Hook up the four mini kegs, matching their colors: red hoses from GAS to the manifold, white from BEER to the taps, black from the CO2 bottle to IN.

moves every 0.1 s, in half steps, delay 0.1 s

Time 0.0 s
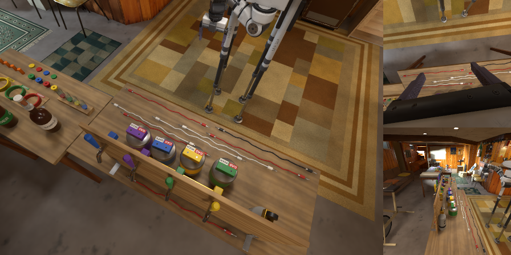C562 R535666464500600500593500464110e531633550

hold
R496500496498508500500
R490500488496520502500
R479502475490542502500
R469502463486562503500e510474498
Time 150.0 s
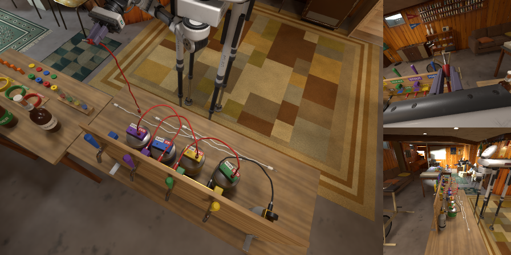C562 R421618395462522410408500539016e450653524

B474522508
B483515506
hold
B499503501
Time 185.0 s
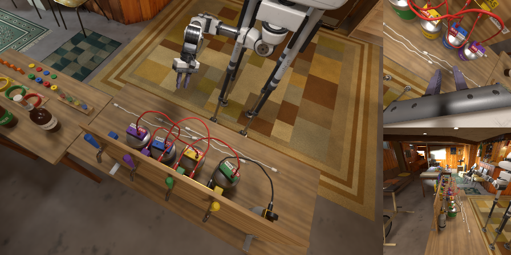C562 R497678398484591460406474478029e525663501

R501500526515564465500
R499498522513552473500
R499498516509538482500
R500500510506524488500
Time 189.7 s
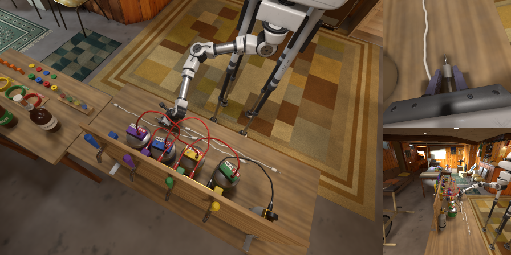C562 R462770404448582524542500591028e520689470

R500504500500500500472
hold
hold
hold
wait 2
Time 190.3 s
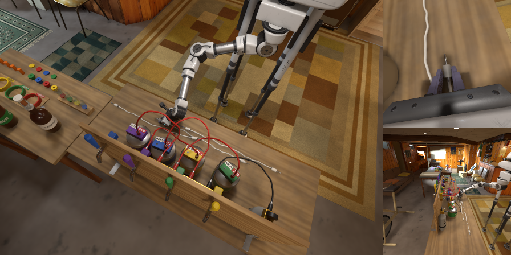C562 R462770404448582523541501591018e520689470

hold
hold
R500478502
R504448500
R514408497500492498500
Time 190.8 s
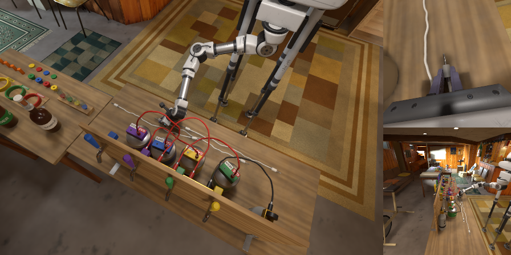C562 R463769404448582524542500591016e520689470

R532386493500482492500
R550374492500472488500
R562376491499466486500
R571380489498462488500
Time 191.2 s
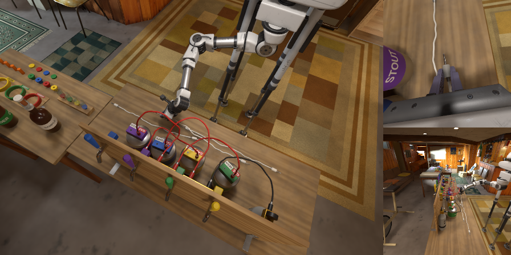C562 R468749403449584518531499595016e518677478

R575382485500462488500
R577384477500460488500
R575386469498460490500
R576388461498458492500
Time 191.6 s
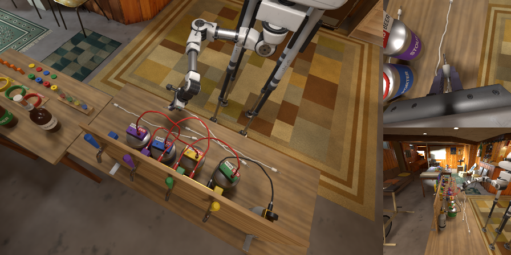C562 R483725400453588505505498600016e519664487

R578388453498458492500
R578392445498458494500
R577396437496458496500
R575400429496458498500e493464464
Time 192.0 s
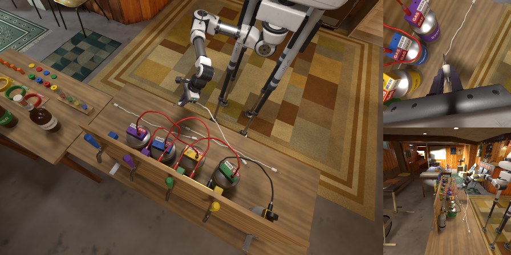C562 R500701390458590489473499596016e519651486

R569404423494456500500e492472452
R558414406494454502500
R545428388494454502500
R525450371494454504500
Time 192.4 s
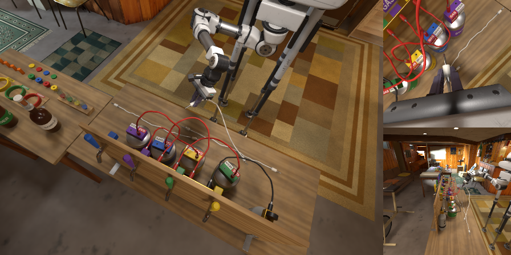C562 R513682373463589474445502584016e517645474

R506468360492454508500
R490486357492456510500
R482498359492460510500
R478508363492464510500
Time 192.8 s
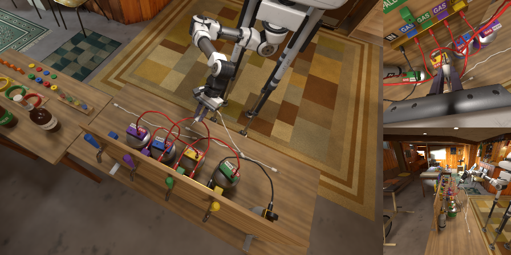C562 R515676349469587461424503566016e516645459

R473516371492468512500
R472528393492478510500
R473540419496488506500
R478540449
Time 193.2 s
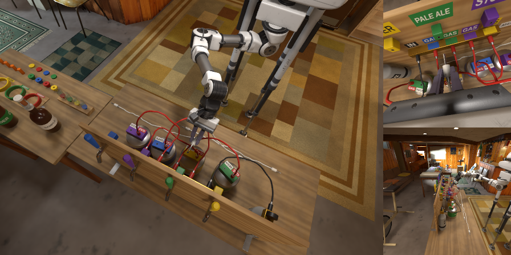C562 R511678324474583450412500547016e518649441

R483530471
R490516490
hold
hold
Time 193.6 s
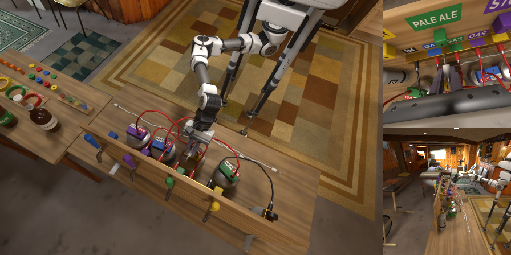C562 R507684316474582449411500546016e519652435

hold
hold
hold
R493502484
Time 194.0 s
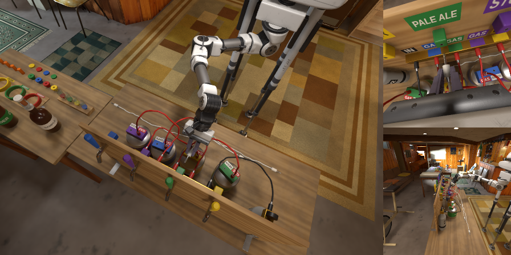C562 R507684316474582449411500546016e519652435

R485504467498498500500
R483504463
R485502473
R487500477
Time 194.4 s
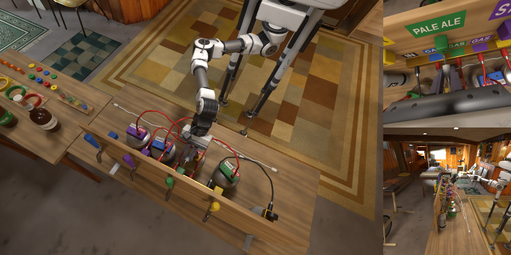C562 R505685311474582448411500545016e520653431

R489500478
R487502475
R487500475
R483500469496500504500
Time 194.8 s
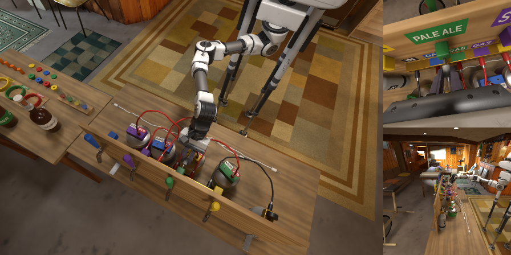C562 R503684307475582449411501545016e522653427

R483502469494500504500
R483502469492500504500
R481504465490500504500
R485504471
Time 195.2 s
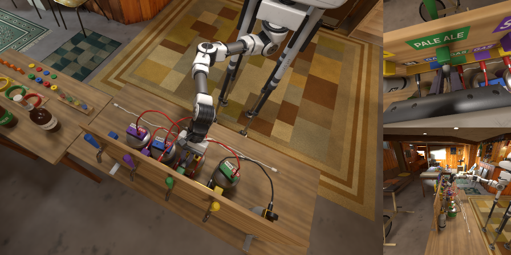C562 R501684304474581448411501545016e523653423

hold
hold
R496502494498500502500
R500502504502500500500
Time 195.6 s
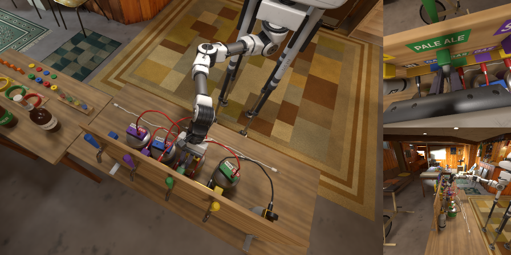C562 R501684303474581448411501546016e523653422

R502502506
R502502506502500500512
hold
hold
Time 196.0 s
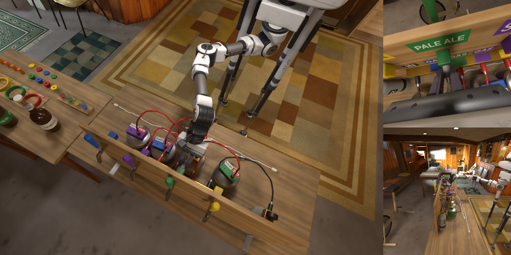C562 R501684303473581448411500546016e523653423

hold
hold
hold
R502496500
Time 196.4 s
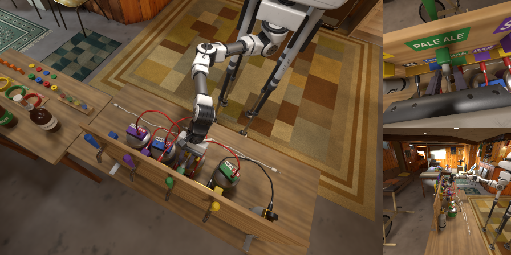C562 R501685304474581448411500546028e523653423

R504482504
R507462514498500500500
R515444535500498498500
R526438555504498498500
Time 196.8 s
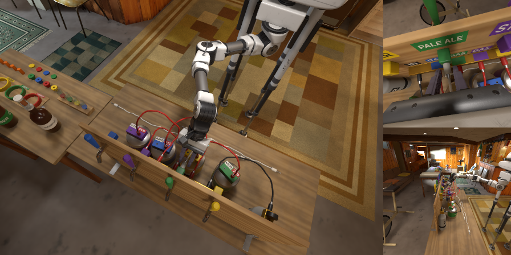C562 R502680306474581448411500546028e523651424

R545448582510496496500
R562468601512494496500
R580486603514492495500e483486571
R596498594516490495500e488492560
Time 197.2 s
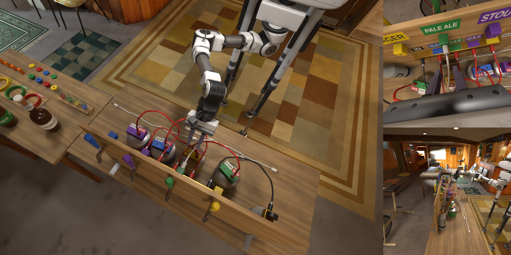C562 R512671323477585452410499543028e520645436

R613506579516490495500
R619510567516490495500
R624514561516490493500
R626516559516492493500
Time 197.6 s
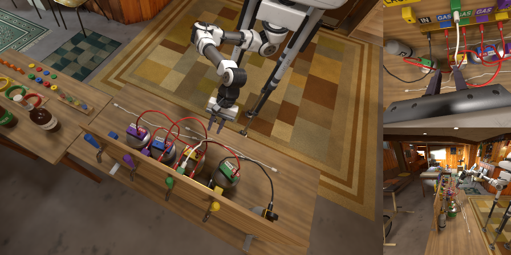C562 R534672338482590460407498536028e518642445

R626516557514492493500
R626516557514490493500
R624516557514490493500
R622516555514490493500
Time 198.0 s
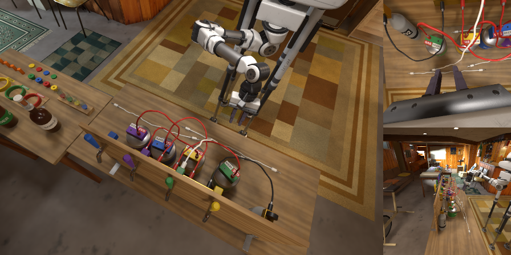C562 R561676351489594469405498530028e519639444

R606514546512492492500
R586510540510494494500
R559508526508496496500
R537504518
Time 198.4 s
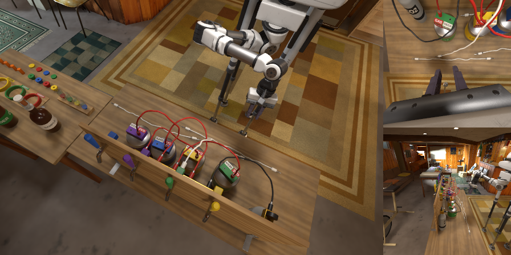C562 R579678360493597475403499526028e521636439

R520502507502498498500
hold
hold
hold
hold
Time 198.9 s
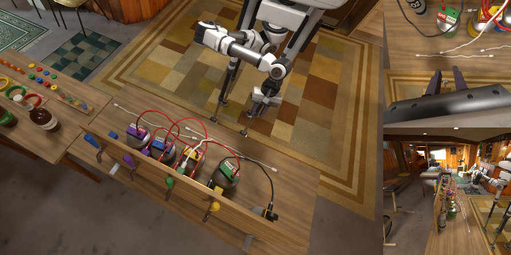C562 R581678360494597476403500525028e521636438

R498516498502488498500
R498534494504476498500
R496562490506456498500
R497582486506438498500e486576495
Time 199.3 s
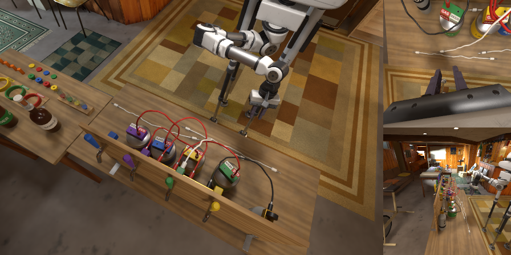C562 R581684359498598478400500509028e520641437

R497596486504428496500e486592499
R497598484502426496500
R497598484500426496500
R497598484496424494500
